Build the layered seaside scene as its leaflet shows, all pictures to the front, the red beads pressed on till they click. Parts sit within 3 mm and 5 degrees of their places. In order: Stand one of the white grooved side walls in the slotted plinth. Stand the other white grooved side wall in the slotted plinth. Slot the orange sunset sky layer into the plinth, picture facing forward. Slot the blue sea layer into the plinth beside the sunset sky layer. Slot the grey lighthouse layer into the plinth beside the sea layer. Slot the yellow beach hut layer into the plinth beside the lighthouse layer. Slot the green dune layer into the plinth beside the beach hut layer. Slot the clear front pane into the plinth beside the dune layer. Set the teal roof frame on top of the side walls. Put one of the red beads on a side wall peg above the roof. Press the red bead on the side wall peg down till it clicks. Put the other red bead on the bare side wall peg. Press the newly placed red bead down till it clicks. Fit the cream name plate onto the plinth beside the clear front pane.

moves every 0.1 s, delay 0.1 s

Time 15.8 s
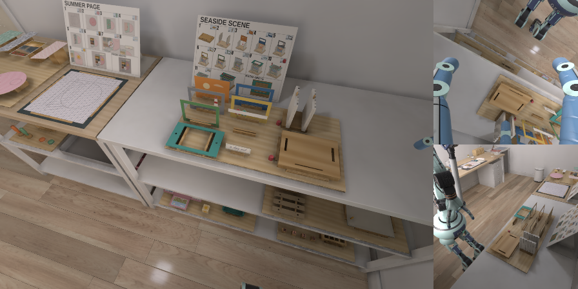C553 R605580289500600500404500529142t500418647i571541647m429541647e550506223 E516553

hold
E490500
E466500
E433500
E402500
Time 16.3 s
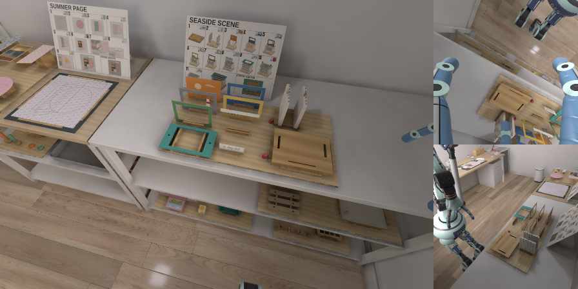C553 R600580297500600500402500521142t500418647i571541647m429541647e550506227 E512553

E381499
E377499
E389499
E416500
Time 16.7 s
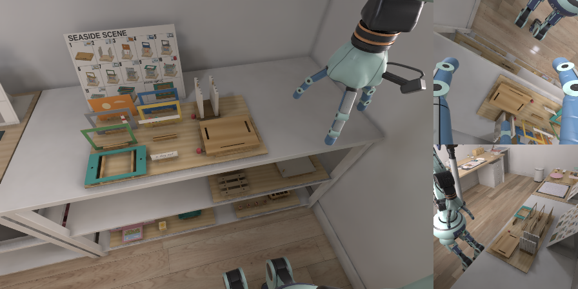C552 R557580336500600500404500472142t500418647i571541647m429541647e546506251 E483552

E451500
hold
hold
hold
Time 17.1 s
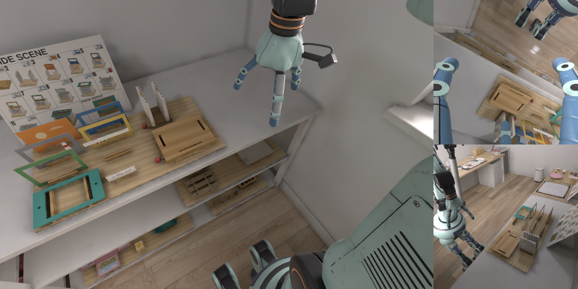C552 R532580346500600500413500451142t500418647i571541647m429541647e540506261 E471552

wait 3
R500499500
R500495500e500495500
R500488500e500488500
R500481500e501482500
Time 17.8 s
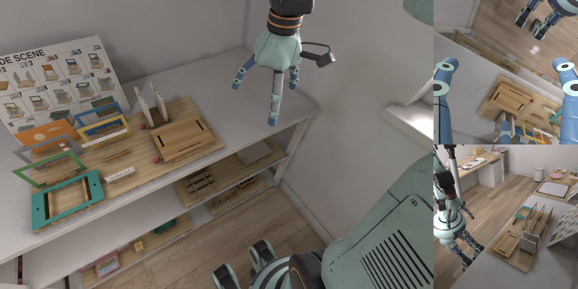C552 R531579346500600500413500451142t500418647i571541647m429541647e540506261 E470552

R500476501e501480500
R500475501e501480500
R500478500e501480500
R499478500e501479499
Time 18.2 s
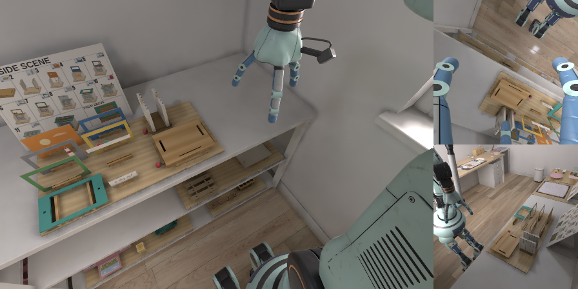C552 R531578347500600500413500451142t500418647i571541647m429541647e540506261 E470552

R499479501e501478500
R500479501e501477500
R500479500501500500500e501477499
R500480500e501477499
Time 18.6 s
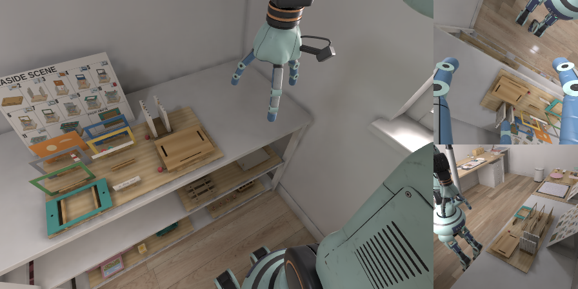C552 R530577348500600500413500451142t500418647i571541647m429541647e540506262 E470552

R500480500500500500500e501477501
R500484500e501477502
R500491500e501479502
R500497499499500500500
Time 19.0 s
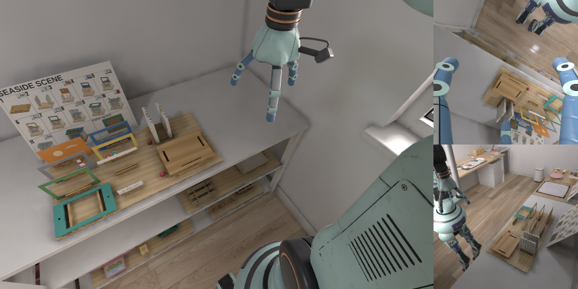C552 R530579348500600500413500451142t500418647i571541647m429541647e540505262 E470552

hold
hold
R502497498
hold
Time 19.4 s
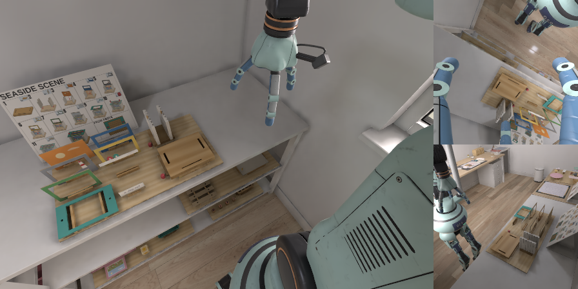C552 R530581348500600499413499451142t500418647i571541647m429541647e540505263 E470552

hold
B502502500
B503507500
B505512500
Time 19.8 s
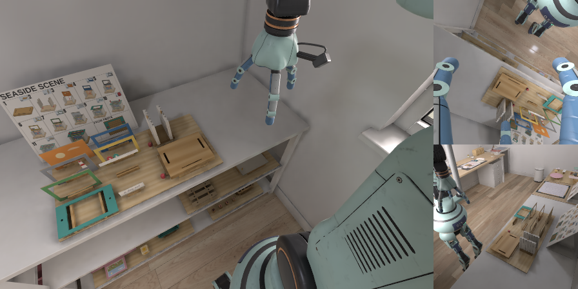C552 R530581348500600499413499451142t500418647i571541647m429541647e540505263 E470552

B508516500
B510521500
B512525500
B514528500
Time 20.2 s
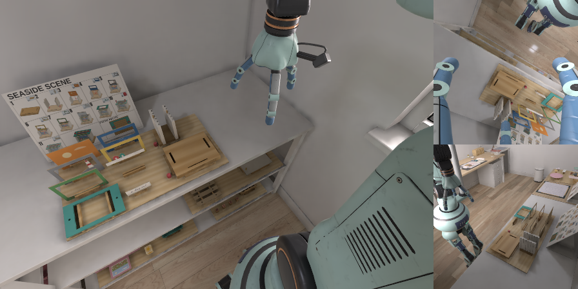C552 R530581348500600499413499451142t500418647i571541647m429541647e540505263 E470552

B515530500
B516533500
B517535499
B517536499
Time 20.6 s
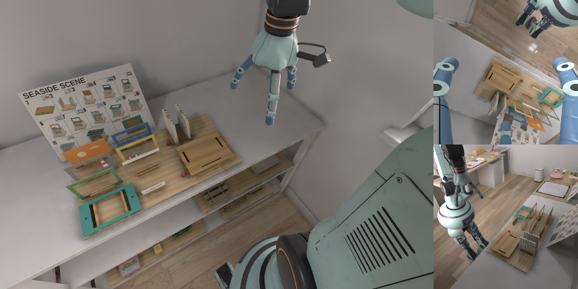C552 R530581348500600499413499451142t500418647i571541647m429541647e540505263 E470552

B517537500
B518537500
B518536500
B517534500
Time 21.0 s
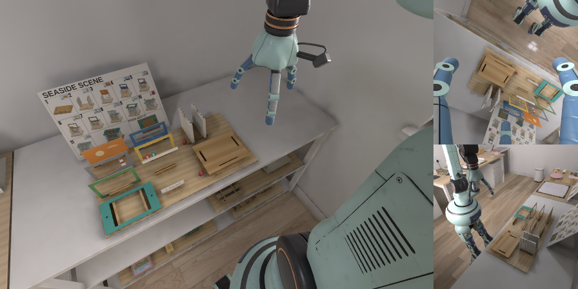C552 R530581348500600499413499451142t500418647i571541647m429541647e538505263 E470552

B515533500
B514531500
B513527500
B512524500
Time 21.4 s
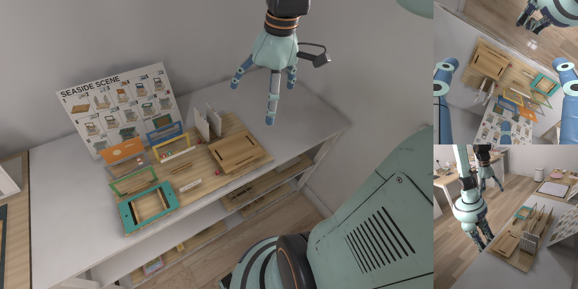C552 R530581348500600499413499451142t500418647i571541647m429541647e539505263 E470552

B510520500
B507515500
B505510500
B503506500
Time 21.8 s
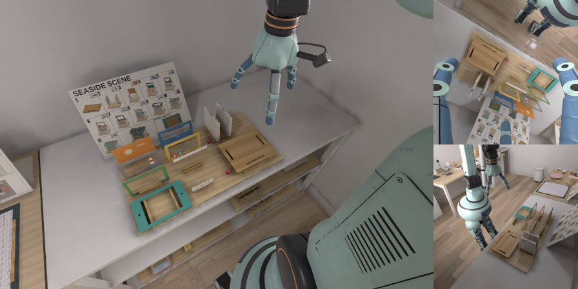C552 R530581348500600499413500451142t500418647i571541647m429541647e541505263 E470552

hold
hold
hold
hold
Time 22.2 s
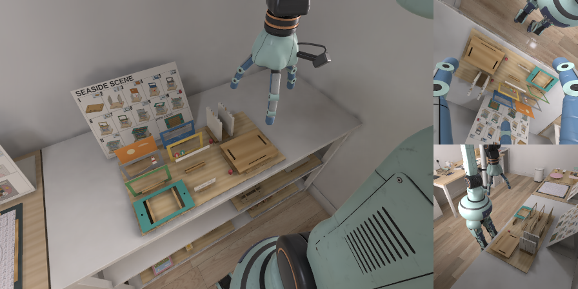C552 R530581348500600499413499451142t500418647i571541647m429541647e540505263 E470552

hold
R498506507t500503500i497498500m503498500
R496511514t500512500i490494500m510494500
R495515520i490494500m510494500
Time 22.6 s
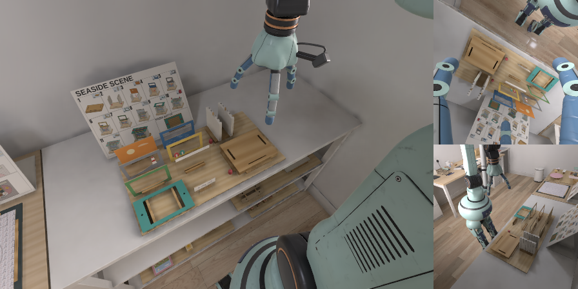C552 R530582349500600499413499451142t500419647i570540647m430540647e540505265 E470552

R494517523t500510499i491495499m509495499
R494518523t500507499i491495499m509495499
R494518523t500506500i490495500m510495500
R494518523t500506500i489494500m511494500
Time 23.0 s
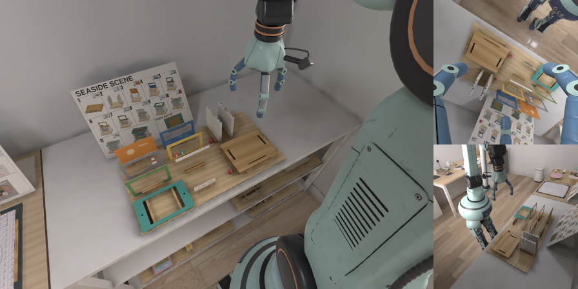C552 R528589359500600499413499451117t500432646i558533647m442533647e539506275 E470552

R494518523t500506500i489494500m511494500
R494518523t500507500i490494500m510494500
R494518523t500508500i490494500m510494500
R494518523t500508500i490494500m510494500
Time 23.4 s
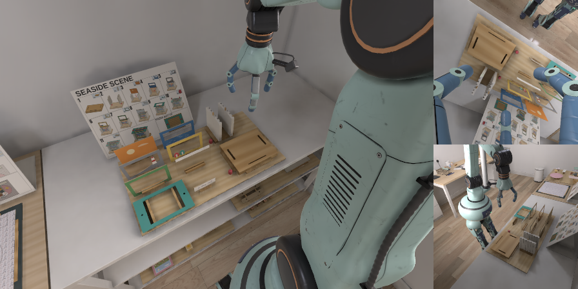C552 R525596367500600499413499451096t500439646i546527646m454527646e537509287 E470552

R493518523t500509500i490494500m510494500
R493519523t500509500i490494500m510494500
R494518523t500511500i490494500m510494500
R494518523t500512500i490494500m510494500
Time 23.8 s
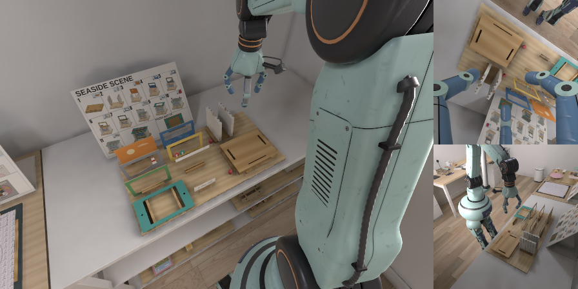C552 R522605379500600499413499451069t500451646i534520647m466520647e534514299 E470552

R494518523501500500500t500512500i496497500m504497500
R494518523t500512500i496498500m504498500
R494518523t500503500
R494519523t500507497i487493495m513493495
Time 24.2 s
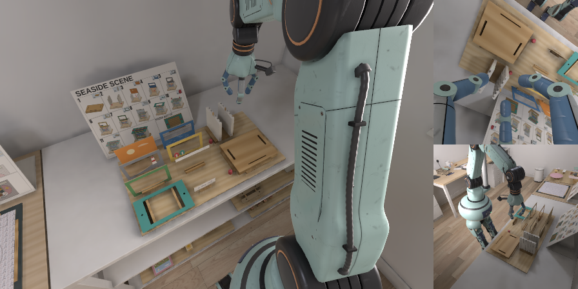C552 R520613389500600499413500451047t500465646i526515647m474515647e532520309 E470552

R494518523t500504500i499500500m501500500
R494518523t500509498i491495496m509495496
R494519523t500516495i484490491m516490491
R494520522t500500501i501500501m499500501
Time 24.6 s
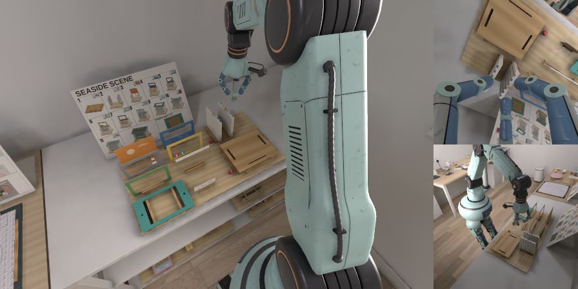C552 R517621400500600499413500451033t500472645i520512645m480512645e530528320 E470552

R493521521i510505504m490505504
R491524521m486508506
R490527521
R491525517i503502501m497502501
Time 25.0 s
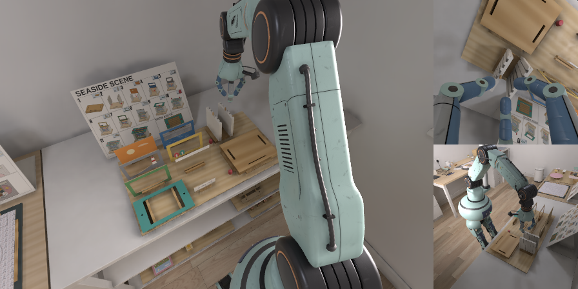C552 R514631409500600499413500451034t500473646i521512646m479512646e528538330 E470552

R494520512
R497511506
R499503502
hold
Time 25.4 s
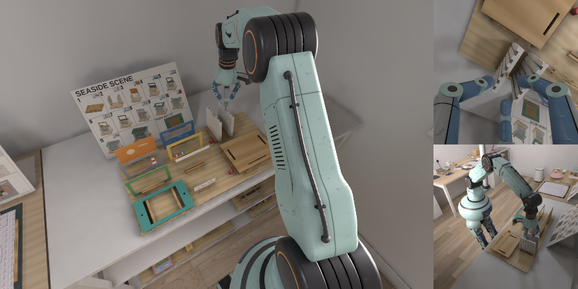C552 R511639415500600499413500451040t500472646i524514647m476514647e526545335 E470552

hold
R500508499
R500517498
R501523498
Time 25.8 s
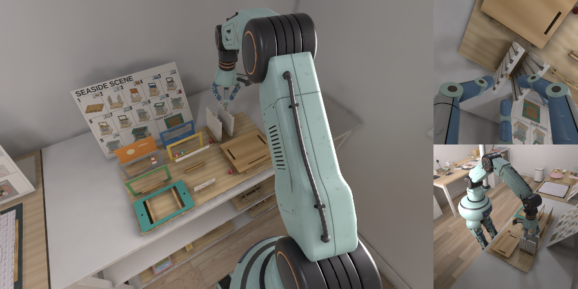C552 R511641415500600500413500451040t500472646i524514647m476514647e526546336 E470552

R501524498
R500525498
R500524499
R500519500
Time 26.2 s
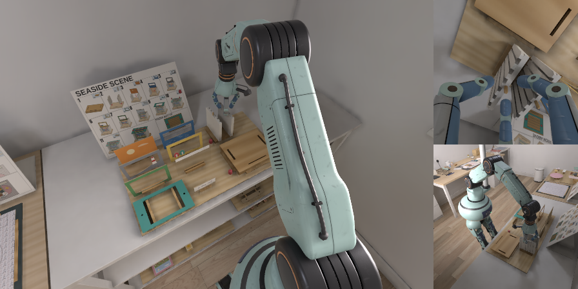C552 R511652414500600500413500451040t500472646i524514647m476514647e526549338 E470552

R500513500
R500506500
R500502500
hold
